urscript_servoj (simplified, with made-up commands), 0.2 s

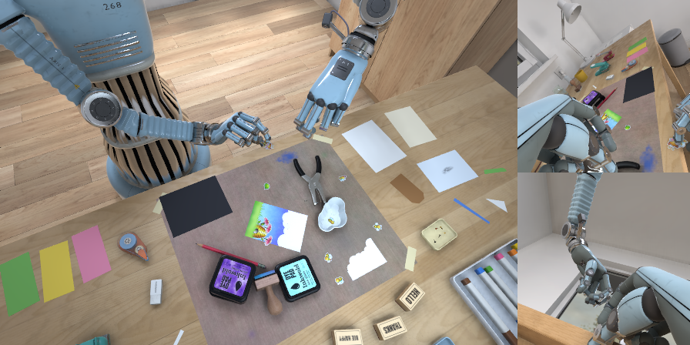R joints 46 -11 -90 43 -101 -82 137, 463 276 0, 84 49 -22, 19 12 97, 5, tips 17 68 128, 16 109 128, 7 69 82, -10 63 72, -21 61 63. L joints 123 92 -140 83 -6 51 86, 542 352 118, -2 3 -100, -50 87 4, 15, tips 16 -73 126, 25 -104 128, 7 -104 127, -9 -63 72, -20 -61 63. Torso joints 261. Camera 880 26 641, -44 26 -86, 44 90 4
right: servoj([0.8075, -0.1987, -1.5698, 0.7572, -1.7651, -1.4340, 2.3971])
right: rq_move(242)
right: set_thumb([0.017, 0.068, 0.128])
right: set_index([0.016, 0.109, 0.128])
right: set_middle([0.007, 0.069, 0.082])
right: set_ring([-0.010, 0.063, 0.072])
right: set_little([-0.021, 0.061, 0.063])
left: servoj([2.1510, 1.6130, -2.4474, 1.4561, -0.1110, 0.8937, 1.4933])
left: rq_move(221)
left: set_thumb([0.016, -0.073, 0.126])
left: set_index([0.025, -0.104, 0.128])
left: set_middle([0.007, -0.104, 0.127])
left: set_ring([-0.009, -0.063, 0.072])
left: set_little([-0.020, -0.061, 0.063])
set_torso([0.261])

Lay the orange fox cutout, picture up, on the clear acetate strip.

right: servoj([0.8103, -0.1943, -1.5664, 0.7686, -1.7618, -1.4287, 2.3895])
right: rq_move(255)
right: set_thumb([0.016, 0.073, 0.127])
right: set_index([0.016, 0.108, 0.128])
right: set_middle([0.007, 0.069, 0.081])
right: set_ring([-0.010, 0.064, 0.072])
right: set_little([-0.020, 0.061, 0.063])
left: rq_move(224)
left: set_thumb([0.016, -0.074, 0.126])
left: set_index([0.025, -0.104, 0.127])
